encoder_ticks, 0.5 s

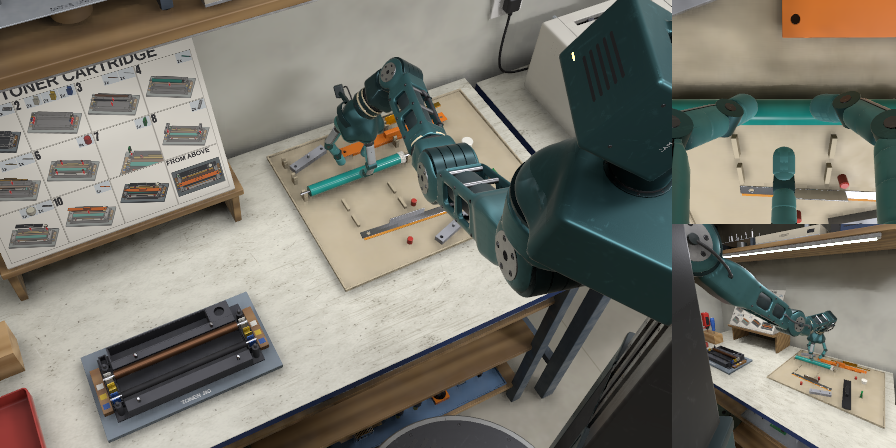R joints 44 50 41 39 -80 104, 533 -346 61, -1 1 -100, -88 -48 0, 46, tips 0 -31 153, 27 15 152, -27 16 153. Torso joints 661. Base. Camera 36 581 1252, 30 -51 -80, -85 -53 3
2551,2620,2510,2488,1135,3233,46,0,-31,153,27,15,152,-27,16,153,661,0,0,2048

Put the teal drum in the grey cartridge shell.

2549,2611,2505,2490,1151,3217,46,0,-31,153,26,16,152,-27,16,153,661,0,0,2048
